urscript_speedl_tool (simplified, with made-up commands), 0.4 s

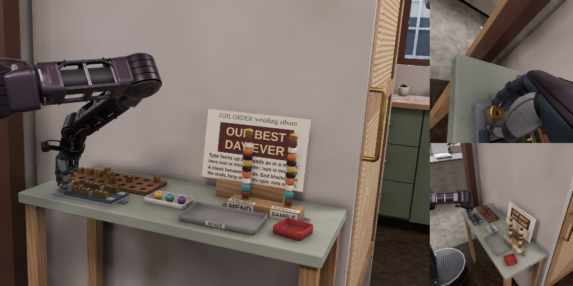R -404 429 1341, 0 100 0, -48 0 88, 20, tips 13 22 105, 20 54 106, 5 56 105, -8 34 56, -18 33 50. Base. Camera 462, 1 21 98, 100 -5 0

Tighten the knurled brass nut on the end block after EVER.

speedl(in_tool([0.003, 0.001, 0.002, 0.02, 0.00, 2.09]), a=5)
rq_move(251)
set_thumb([0.008, 0.061, -0.027])
set_index([-0.007, -0.034, -0.015])
set_middle([-0.002, -0.029, -0.015])
set_ring([0.000, 0.000, -0.005])
set_little([-0.001, 0.000, -0.005])
set_base([0.000, 0.000, 0.000])
